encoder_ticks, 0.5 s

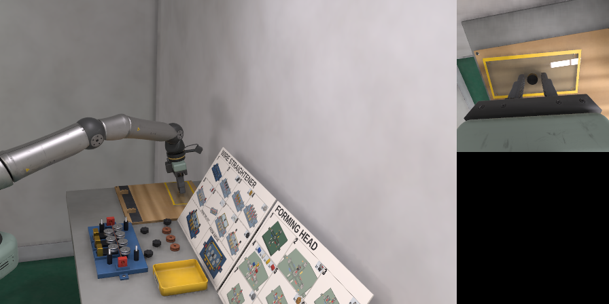R joints 32 69 14 38 -20 65 36, 702 -368 25, 10 -14 -98, -84 -55 0, 35. Torso joints 522. Base. Camera -945 -993 807, 91 25 -33, 29 -96 7
2412,2838,2206,2484,1825,2788,2457,35,522,0,0,2048

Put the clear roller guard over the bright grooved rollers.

2412,2828,2206,2482,1828,2799,2455,9,522,0,0,2048
